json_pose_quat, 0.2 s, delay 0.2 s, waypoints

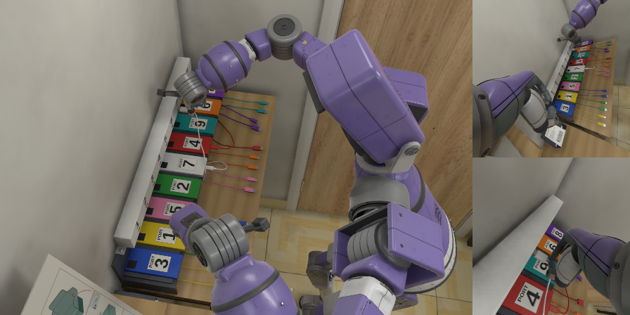R 551 -301 1005, 6 9 -99, 2 -100 -8, 0, tips 17 40 107, 19 52 108, 7 45 63, -10 43 56. L 393 234 1260, 0 0 -100, -71 70 0, 4, tips 18 -33 107, 18 -61 108, 6 -43 74, -10 -40 66. Base. Camera 256 595 2078, 10 -57 -82, -98 -17 0
{"right": {"position": [0.551, -0.301, 1.005], "rotation": [0.043, -0.999, -0.009, -0.031], "gripper": 0.000, "thumb": [0.017, 0.040, 0.107], "index": [0.019, 0.052, 0.108], "middle": [0.007, 0.045, 0.063], "ring": [-0.010, 0.043, 0.056]}, "left": {"position": [0.393, 0.234, 1.260], "rotation": [0.000, -0.385, 0.923, -0.001], "gripper": 0.004, "thumb": [0.018, -0.033, 0.107], "index": [0.018, -0.061, 0.108], "middle": [0.006, -0.043, 0.074], "ring": [-0.010, -0.040, 0.066]}, "base": [0.000, 0.000, 0.000]}

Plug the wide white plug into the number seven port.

{"right": {"position": [0.553, -0.302, 1.008], "rotation": [0.042, -0.999, -0.008, -0.034], "thumb": [0.019, 0.054, 0.098], "index": [0.022, 0.038, 0.099], "middle": [0.007, 0.044, 0.064]}, "left": {"gripper": 0.005}}
